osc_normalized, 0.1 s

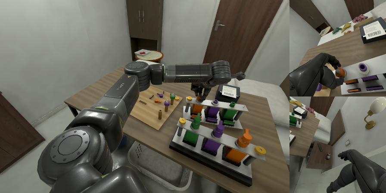R 365 -335 1190, 0 0 -100, 100 0 0, 96, tips 15 -12 123, 21 106 124, 4 106 125, -13 107 122, -28 104 102. L 590 312 984, 1 -1 -100, -59 -81 0, 33, tips 15 -23 124, 24 -71 126, 6 -71 126, -10 -41 61, -22 -39 57. Base. Head 54 37. Camera 62 70 1397, 44 65 -62, 81 -59 -3

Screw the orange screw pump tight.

[0.002, -0.002, -0.001, 0.000, 0.000, 0.000, -1.00, 0.000, 0.000, 0.000, 0.000, 0.000, 0.000, 0.000, 0.000, 0.000, 0.000, 0.000, 0.000, 0.000, 0.000, 0.000, 0.000, 0.000, 0.000, 0.001, -0.003, 0.200, 0.52, -0.001, 0.012, 0.000, 0.000, 0.000, 0.000, 0.000, 0.000, 0.000, 0.000, 0.000, 0.000, 0.000, 0.000, 0.000, 0.000, 0.000, 0.000, 0.000, 0.000]
